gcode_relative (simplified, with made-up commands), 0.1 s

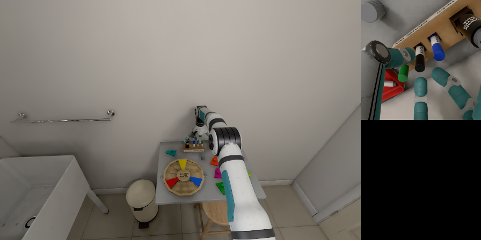R 783 48 881, 0 0 -100, 100 3 0, 31, tips 0 -25 147, 113 -37 129, 13 18 147, -13 18 147, -111 -36 131. Base. Camera 30 186 1651, 79 -1 -61, -1 -100 0

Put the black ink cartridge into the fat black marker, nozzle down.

G91 G1 X0.0 Y-0.1 Z-3.7 A0.0 B0.0 C0.0 S29.1
M100 (thumb) 0.0 0.1 1.2
M100 (index) 0.0 0.1 -1.0
M100 (middle) 1.0 2.2 1.5
M100 (ring) -1.6 2.1 1.5
